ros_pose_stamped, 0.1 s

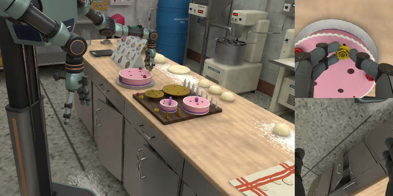R 359 -358 267, 0 0 -100, 0 100 0, 126, tips 0 -75 146, 12 74 147, -12 74 147. L 411 678 108, -2 3 -100, 65 -75 -4, 13, tips 0 16 145, 12 -14 147, -12 -15 146. Base. Camera 766 -1165 727, -17 89 -41, 97 22 6
right_pose: {position: {x: 0.3593, y: -0.3585, z: 0.2669}, orientation: {x: 0.000, y: -1.000, z: 0.000, w: 0.001}}
right_gripper: {position: 0.1261}
right_thumb: {thumb_x: 0.0000, thumb_y: -0.0749, thumb_z: 0.1456}
right_index: {index_x: 0.0115, index_y: 0.0736, index_z: 0.1467}
right_middle: {middle_x: -0.0115, middle_y: 0.0736, middle_z: 0.1467}
left_pose: {position: {x: 0.4105, y: 0.6781, z: 0.1076}, orientation: {x: -0.937, y: -0.350, z: 0.005, w: 0.020}}
left_gripper: {position: 0.0134}
left_thumb: {thumb_x: 0.0000, thumb_y: 0.0159, thumb_z: 0.1447}
left_index: {index_x: 0.0115, index_y: -0.0144, index_z: 0.1466}
left_middle: {middle_x: -0.0115, middle_y: -0.0149, middle_z: 0.1464}
base: {forward: 0.0000, left: 0.0000, turn_left: 0.000}

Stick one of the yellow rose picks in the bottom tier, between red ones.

right_pose: {position: {x: 0.3595, y: -0.3583, z: 0.2669}, orientation: {x: 0.000, y: -1.000, z: -0.001, w: 0.001}}
left_pose: {position: {x: 0.4114, y: 0.6786, z: 0.0947}, orientation: {x: -0.938, y: -0.346, z: 0.006, w: 0.023}}
left_gripper: {position: 0.0004}
left_thumb: {thumb_x: 0.0000, thumb_y: -0.0039, thumb_z: 0.1355}
left_index: {index_x: 0.0115, index_y: 0.0019, index_z: 0.1400}
left_middle: {middle_x: -0.0115, middle_y: 0.0009, middle_z: 0.1403}
base: {forward: 0.0000, left: 0.0002, turn_left: 0.000}
